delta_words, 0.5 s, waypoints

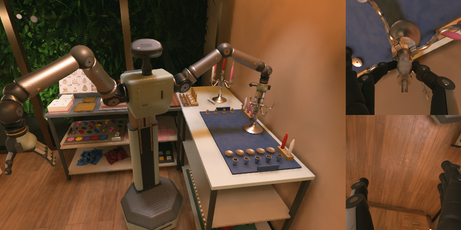R -546 553 600, 0 100 0, 89 0 45, 126, tips 0 -75 145, 23 74 147, 0 74 147, -23 74 147. L 662 645 1413, -1 100 0, 46 1 89, 22, tips 0 22 144, 23 -91 138, 0 -17 145, -23 -93 137. Base. Camera 914, 0 48 88, 100 -1 0

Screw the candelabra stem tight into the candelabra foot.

R right 0 tipaway 0 L up 1 away 1 tipnear 1 cw 60 close 15t500485495i500511506m500517493r500513507 B500500500
